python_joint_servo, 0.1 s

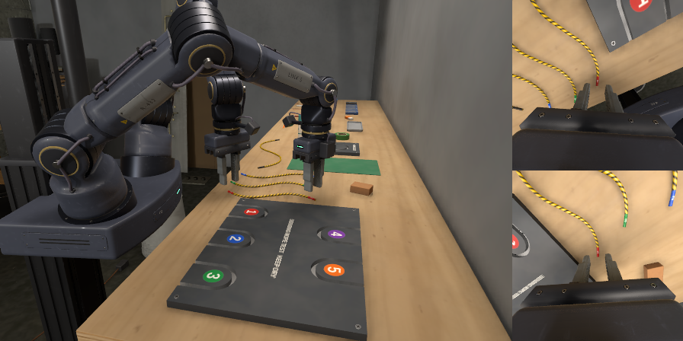R joints -7 57 27 72 -43 70 -96, 550 -26 903, 0 0 -100, 63 77 0, 28. L joints -30 35 10 116 -29 47 20, 337 5 903, 0 0 -100, -67 -74 0, 28. Torso joints 495. Base. Camera 489 -828 1215, -9 94 -33, 100 9 -1
right.servo_j([-0.115, 0.988, 0.470, 1.264, -0.758, 1.227, -1.670])
right.gripper.move(0.028)
left.servo_j([-0.520, 0.608, 0.170, 2.017, -0.514, 0.819, 0.343])
left.gripper.move(0.028)
torso.move(0.495)
base.move(0.000, 0.000, 0.000)

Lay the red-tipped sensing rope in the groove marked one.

left.servo_j([-0.520, 0.607, 0.171, 2.017, -0.514, 0.820, 0.343])
